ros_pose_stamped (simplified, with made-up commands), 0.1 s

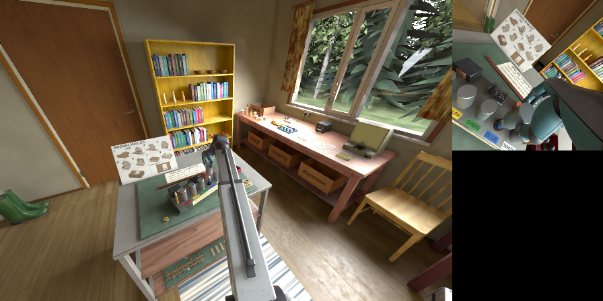R 708 -292 227, 0 -1 -100, 100 9 0, 33, tips 15 20 122, 24 68 123, 6 68 123, -8 29 64, -17 31 56. Base. Camera 24 114 797, 67 -54 -51, -63 -78 0
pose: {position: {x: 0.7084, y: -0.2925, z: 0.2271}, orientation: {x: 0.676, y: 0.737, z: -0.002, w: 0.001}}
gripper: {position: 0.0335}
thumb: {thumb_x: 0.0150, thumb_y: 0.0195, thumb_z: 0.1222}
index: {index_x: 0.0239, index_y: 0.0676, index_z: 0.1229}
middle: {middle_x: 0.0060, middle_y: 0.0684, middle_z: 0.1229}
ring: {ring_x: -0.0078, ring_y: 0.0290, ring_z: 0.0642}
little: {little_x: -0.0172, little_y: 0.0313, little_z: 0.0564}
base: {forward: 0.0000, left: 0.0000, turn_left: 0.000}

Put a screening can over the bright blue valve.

pose: {position: {x: 0.7102, y: -0.2926, z: 0.2227}, orientation: {x: 0.676, y: 0.737, z: -0.001, w: 0.003}}
gripper: {position: 0.0186}
thumb: {thumb_x: 0.0167, thumb_y: 0.0354, thumb_z: 0.1182}
index: {index_x: 0.0227, index_y: 0.0602, index_z: 0.1220}
middle: {middle_x: 0.0064, middle_y: 0.0609, middle_z: 0.1209}
ring: {ring_x: -0.0080, ring_y: 0.0292, ring_z: 0.0632}
little: {little_x: -0.0168, little_y: 0.0314, little_z: 0.0571}
base: {forward: 0.0001, left: 0.0000, turn_left: 0.000}
